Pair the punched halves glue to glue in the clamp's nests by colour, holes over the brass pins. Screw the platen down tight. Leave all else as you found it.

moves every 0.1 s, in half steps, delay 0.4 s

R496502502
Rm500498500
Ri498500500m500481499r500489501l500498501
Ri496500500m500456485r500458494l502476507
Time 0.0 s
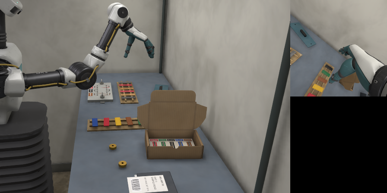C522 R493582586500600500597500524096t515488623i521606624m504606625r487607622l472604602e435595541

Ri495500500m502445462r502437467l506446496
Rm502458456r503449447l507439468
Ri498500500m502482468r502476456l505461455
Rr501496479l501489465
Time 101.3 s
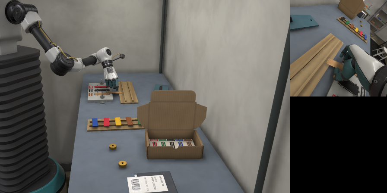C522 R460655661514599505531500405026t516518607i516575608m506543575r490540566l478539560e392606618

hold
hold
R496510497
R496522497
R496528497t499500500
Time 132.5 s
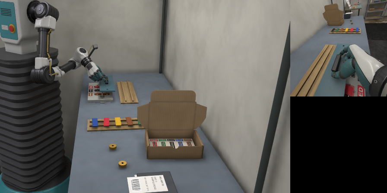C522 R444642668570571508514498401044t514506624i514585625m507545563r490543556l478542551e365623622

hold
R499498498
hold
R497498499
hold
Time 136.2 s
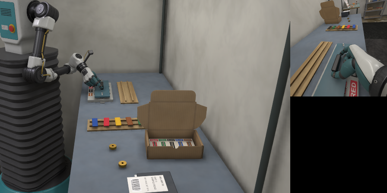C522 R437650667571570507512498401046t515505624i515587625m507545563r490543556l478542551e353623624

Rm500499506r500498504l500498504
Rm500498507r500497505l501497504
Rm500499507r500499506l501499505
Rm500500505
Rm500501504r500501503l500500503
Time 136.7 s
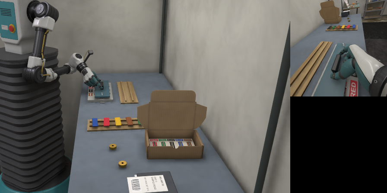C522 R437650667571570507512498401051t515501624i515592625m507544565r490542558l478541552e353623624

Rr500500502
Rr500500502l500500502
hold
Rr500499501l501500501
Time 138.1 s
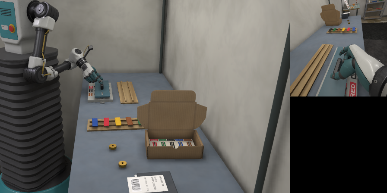C522 R437641667571570507512498401051t515501624i515592625m507544574r490540566l479539559e355623624

hold
Rt500498500i502503500m499500507
Rt500493500i505508500m499504525
R497500499t500489499i506510499m499528544
Rt500489499i506510499m498552542
Ri505506499m500555525
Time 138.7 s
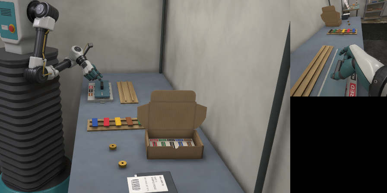C522 R437639667571571507512498401051t515501624i515592625m507544574r490540566l479539559e355623624

Ri503503499m503538506
Rm502517500
hold
hold
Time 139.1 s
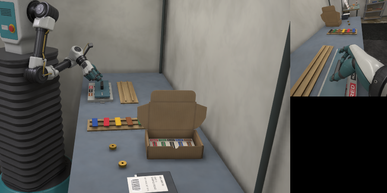C522 R437639667571571507512498401079t515491624i521602625m503568619r490540566l479539559e355623624

hold
B497498499
B492496497
B486494496
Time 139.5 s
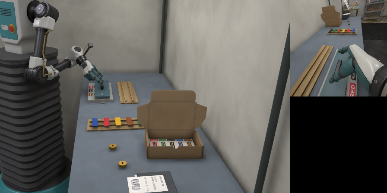C522 R437639667571571507512498401096t515488623i523601626m506606625r490540566l479539559e355623624

B481492494
B476489492
B472487490
B467486489
B463484488
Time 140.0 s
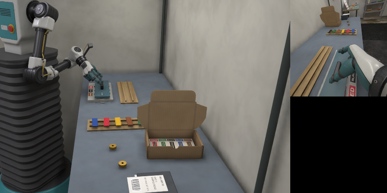C522 R437640663571571506511498401096t515488623i523601626m506606625r490540566l479539559e355623620

B459482487
B456480486
B452479484
B450478483
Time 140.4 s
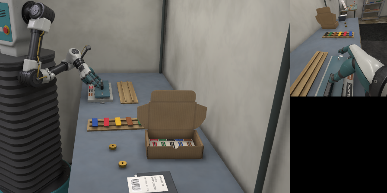C522 R436640645571571504508498400096t515488623i523601626m506606625r490540566l479539559e351623602

B448477483
B447476483
B445476482
B445476482
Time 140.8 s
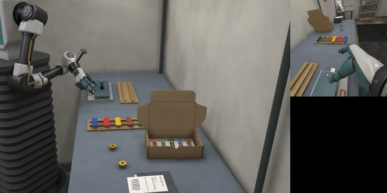C522 R433640623571571502505498400096t515488623i523601626m506606625r490540566l479539559e348623586

B445476482
B445477482
B445478482
B447478483
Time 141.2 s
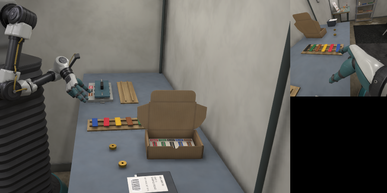C522 R428639590571571498499498400096t515488623i523601626m506606625r490540566l479539559e340623555

B450478484
B453478485
B456479486
B459480487
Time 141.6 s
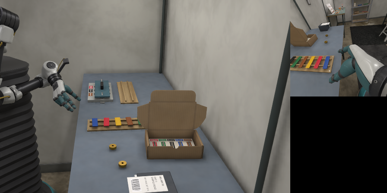C522 R419639560571570494494498400096t515488623i523601626m506606625r490540566l479539559e334624529

B463483488
B467486489
B472488490
B477490492
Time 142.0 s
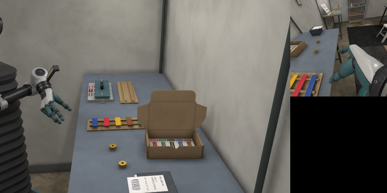C522 R414639533570571491489498401096t515488623i523601626m506606625r490540566l479539559e325624510

B481491494
B486493496
B491496497
hold
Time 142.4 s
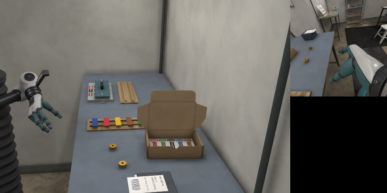C522 R409639518570570489487498401096t515488623i523601626m506606625r490540566l479539559e321624499

hold
hold
hold
hold
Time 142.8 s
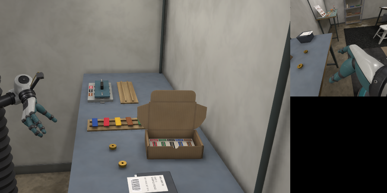C522 R406639510570571488485498401096t515488623i523601626m506606625r490540566l479539559e318624492

R546502500494480515500t500504502i501500500m500495500
R593504499488458532500t500510503i501500500m500497500
R622502497485448540500t500506502i500499500m500496500
R623504499484446541500t500511500i500494499m500490500
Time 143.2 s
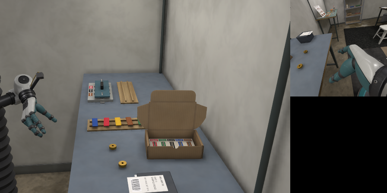C522 R406639510570570488485498401096t515488623i523601626m506606625r490540566l479539559e318624492

R619502501484446541500i500494499m500488500
R619502501484446541500t500507499m500489500
R619502501485448540500i500493499m500495500
R620506502485448540500t500510500i500492500m500491500
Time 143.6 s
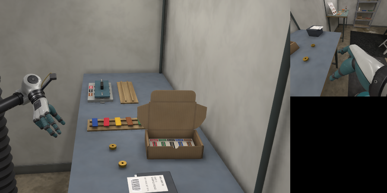C522 R424640510556583499514490401089t515496625i524598627m506602625r490540566l479539559e346618475

R618506503485448540500t500505500i500489500m500495500
R616510503485450538500t500509500i500496500m500495500
R595534502490458531500t500504500i500496500m500495500
R566562505494470522500i500496500m500495500
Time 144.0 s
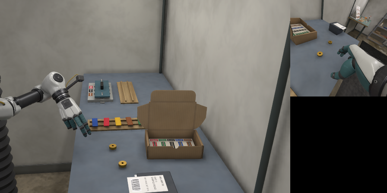C522 R445641510533594505548488413072t515503624i524591626m506590625r490540566l479539559e369601465

R534556504495482512500t500503500m500495500
R512530505t501509499i500496499m500496499r500500499l500500499
R499512503t500502500i500499500m500499500r500501500l500500501
Rr500501500
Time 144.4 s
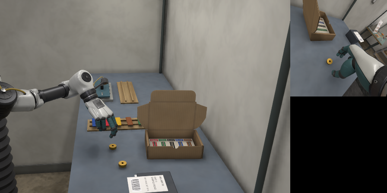C522 R466644510505600502576497435055t515512625i524582626m506583626r490540566l479539559e383597472

Rr500500501l500500501
R499502503
hold
hold
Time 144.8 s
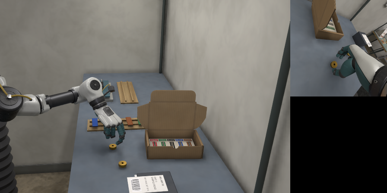C522 R471651510500600500581500441045t515518624i524578625m506578625r490540566l479539559e382604480

hold
hold
hold
R499502503
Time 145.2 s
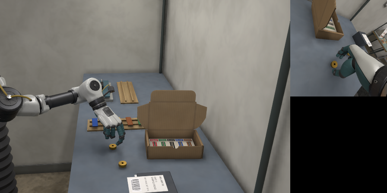C522 R471651510500600500581500441048t515515624i524578626m506579626r490540567l479539560e382604480

hold
R499502503
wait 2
R496514497
R495524496
R494530497
R496524497
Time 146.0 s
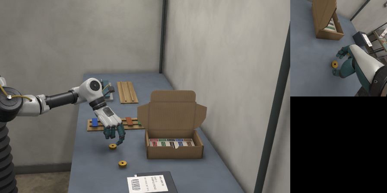C522 R471652511500600500581500441048t515515624i524578626m506579626r490540567l479539560e382604481

R497522499
R498520501
R499514503
hold
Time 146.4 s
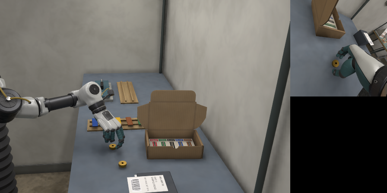C522 R470656510500600500581500441048t515515624i524578626m506579626r490540567l479539560e381606481

hold
Rt500506500i500494500m500494500
Rt500512500i500487500m500488500
Rt500512500m500488500
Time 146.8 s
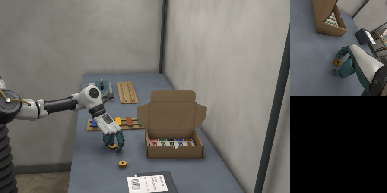C522 R470659510500600500581500441048t515515624i524578626m506579626r490540567l479539560e380608483

Rt501509499i499495499m500496499r500500499l500500499
Rt500502500i500498500m500497500
Rt501507498i499494498m500495498
Rt501516495i499488497m500490497r500500497l501500497
Rt502524492i498486496m500488495
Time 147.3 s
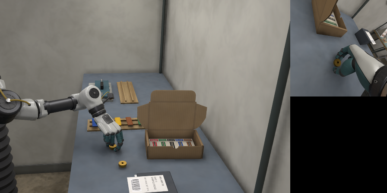C522 R470659510500600500581500441026t515526625i524567626m506567626r490540567l479539560e380608483

Rt501521493i499489497m500491496r500500497
R498500501t501519494m500491497r500500497l501500498
Rt501516495i499490497m500492497l501500498
Rt501514496i498491498m500493498r500500497l500500498
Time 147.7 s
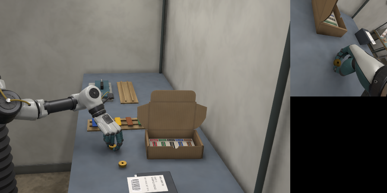C522 R470659510500600500581500441022t515528624i524565625m506565625r490540564l479539558e380608483

Rt500510498i498494499m500495499r500500497l500500498
Rt500508498i499495499m500496499l500500498
R498484501t500507499i499495499m500497499r500501497l500501498
R498456501t500505499i500496499m500498499
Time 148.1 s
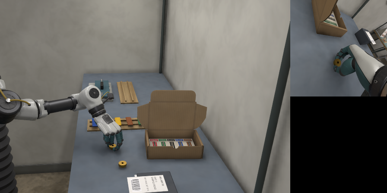C522 R470659510500600500581500441022t515528624i524565625m506565625r490540561l479539555e380608483

R498434505500496500500t500504499i499497499r499502499
R497424515500492500500t500503499i500498499m500499499r499501501l500501501
R490436540498482501500r500501502l500500502
R485456572498466501500t501506498i500497499m500498499r500500502
